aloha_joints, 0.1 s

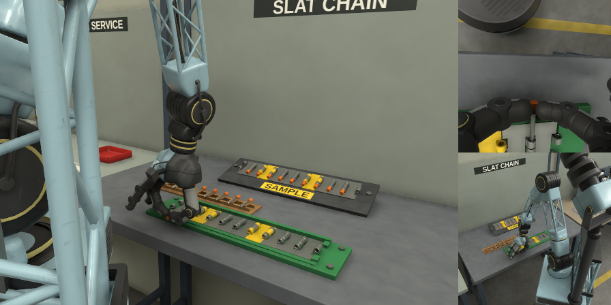R joints 53 21 13 140 19 23 -105, 400 -216 22, 10 19 -98, 68 71 21, 3, tips 0 -14 158, 30 99 175, 0 11 160, -30 94 176. Torso joints 504. Camera -375 -205 394, 95 -19 -26, -19 -98 2
[0.920, 0.374, 0.231, 2.443, 0.333, 0.395, -1.827, 0.02, 0.000, -0.014, 0.158, 0.030, 0.099, 0.175, 0.000, 0.011, 0.160, -0.030, 0.094, 0.176, 0.504]

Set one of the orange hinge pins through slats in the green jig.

[0.917, 0.376, 0.228, 2.434, 0.329, 0.401, -1.823, 0.00, 0.000, 0.000, 0.148, 0.030, 0.098, 0.175, 0.000, -0.011, 0.145, -0.030, 0.094, 0.176, 0.504]
